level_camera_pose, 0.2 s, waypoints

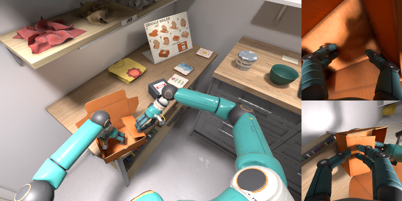R -33 695 417, -53 80 -30, -68 -60 -41, 12, tips 0 -10 142, 12 20 147, -12 17 146. L -182 762 386, 3 99 12, -100 2 6, 70, tips 0 44 146, 12 -44 146, -12 -42 147. Base. Camera 1582, 1 76 65, 100 -2 0
R492674354447580470432440459012t500500500i500500500m500500500 L454690346503599512400502506070t500500500i500500500m500500500 B500500500

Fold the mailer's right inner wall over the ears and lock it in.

R492674355447579469432439459037t500475506i500500499m500504500 L455694346502599512400501505079i500485501
